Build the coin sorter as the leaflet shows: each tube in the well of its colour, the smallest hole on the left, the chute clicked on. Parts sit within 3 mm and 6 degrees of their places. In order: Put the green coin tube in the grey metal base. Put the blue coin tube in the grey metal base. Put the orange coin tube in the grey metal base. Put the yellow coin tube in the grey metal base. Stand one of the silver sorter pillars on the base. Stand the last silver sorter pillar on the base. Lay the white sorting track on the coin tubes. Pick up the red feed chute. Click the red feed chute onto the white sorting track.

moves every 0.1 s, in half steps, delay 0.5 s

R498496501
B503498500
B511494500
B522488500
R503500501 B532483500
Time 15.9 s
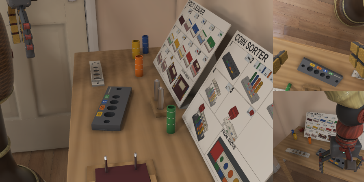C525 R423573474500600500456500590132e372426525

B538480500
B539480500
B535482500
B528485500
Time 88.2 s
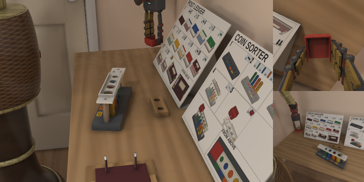C525 R512610619501600500444500583053e445462594

R443478403498572501500
R450478400498570501500
R456478397498570501500
R463480394498572501500
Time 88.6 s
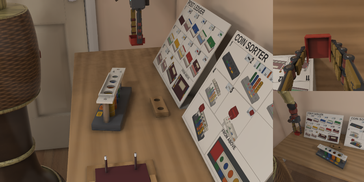C525 R495604603501600501490500599053e435449586

R472482389498572501500
R481484385498570501500
R486486383498570501500
R492488382498570501500
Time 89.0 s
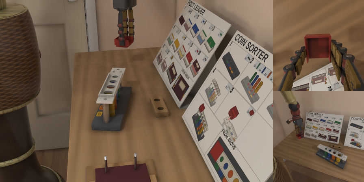C525 R483600584501600500540499592053e428441575

R499490381498568501500
R505494380498566501500
R511498384498562501500
R513506405497550499500
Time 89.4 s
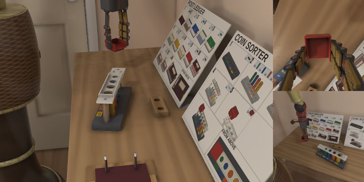C525 R477596562500600501579499561053e423436562

R510510433497536499500
R504508467497518499500
R501502488
hold
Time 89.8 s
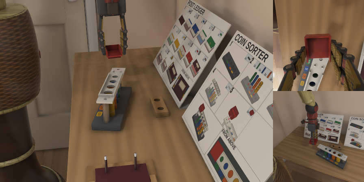C525 R476595538500600501599500517053e422436549

R498496501
hold
hold
hold
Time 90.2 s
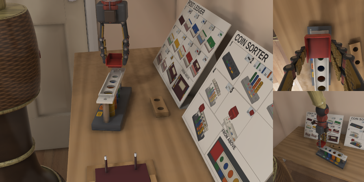C525 R478597523500600501599500490053e424439541

R499496503
hold
hold
hold
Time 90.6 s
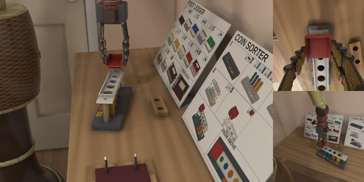C525 R478597523500600500599500490053e424439541

R502500504
R504502505500502500500
R504506505
R501506502
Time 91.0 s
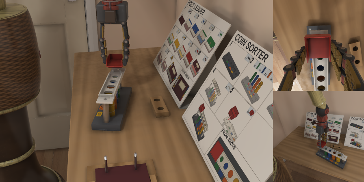C525 R478597523500600500600500490053e424439542

R496508502
R496510502
R498510501
R498508501
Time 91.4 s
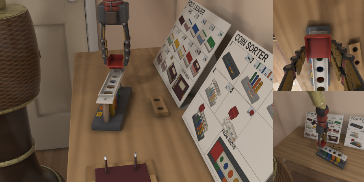C525 R479598524500600500599500489053e425440542

hold
Re517500499
hold
hold
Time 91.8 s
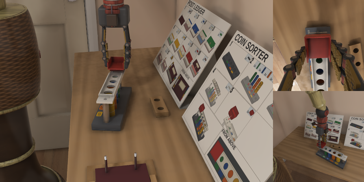C525 R479601524500600500599500489053e426442541

R498498501
R498502501
R496508502
R496514500
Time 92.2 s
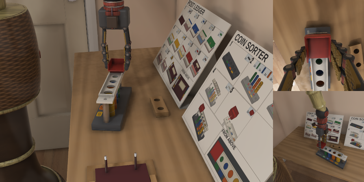C525 R479601524500600500599500489053e427442541

R496522502
R496524502
R496524502
R496520502
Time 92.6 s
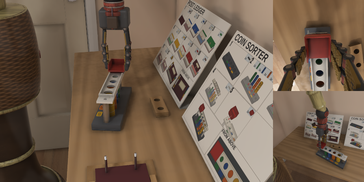C525 R480602524500600500599500489053e428442541

R495512503
R495504503
R494494501
R496492500
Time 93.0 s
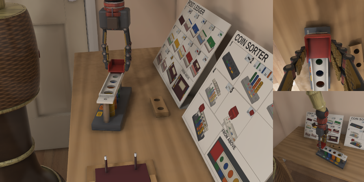C525 R480602524500600500599500489053e429443541

R496490502
R496492502
hold
hold
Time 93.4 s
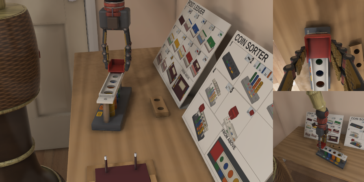C525 R480602524500600500599500489053e429443541

hold
R498500501
R498502501498500501513
hold
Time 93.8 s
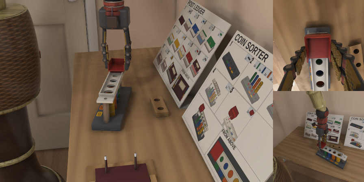C525 R480602524500600501599500489053e428442541

R496498502
hold
hold
hold
R498492501500500500510
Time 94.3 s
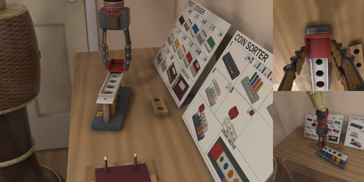C525 R480602524500600500599500489053e428443541

R498476501
R496452502
R486428504
R471414509
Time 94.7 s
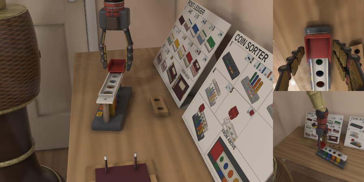C525 R479602524500600500599500489066e428443541

R454414515
R439422520
R427434524
R425442524
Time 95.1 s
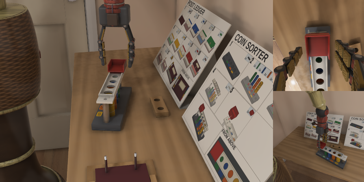C525 R480600524500600500599500489076e426440542

R436456519
R454470515
R475486508
hold
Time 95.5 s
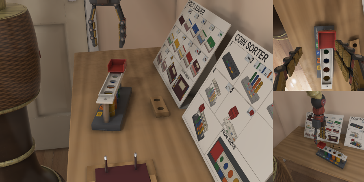C525 R471582527500600500599500489076e412428546

hold
hold
hold
hold
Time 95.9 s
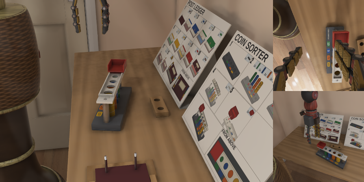C525 R459573531501600500599499489076e398420551

R496496502
R495496503
hold
hold
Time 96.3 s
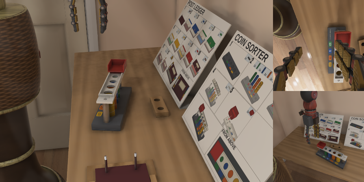C525 R458572531500600500599500489076e397420551

hold
hold
hold
hold
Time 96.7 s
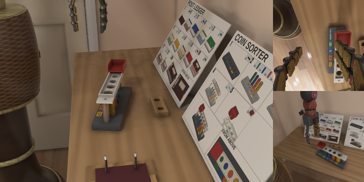C525 R458572531500600500599500489076e397420551

hold
hold
hold
hold
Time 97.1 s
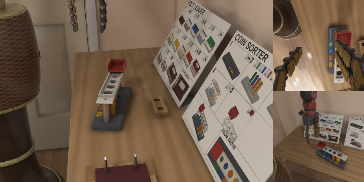C525 R458572531500600500599500489076e397420551

hold
hold
hold
hold
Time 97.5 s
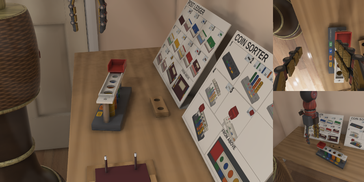C525 R458572531500600500599500489076e397420551

done
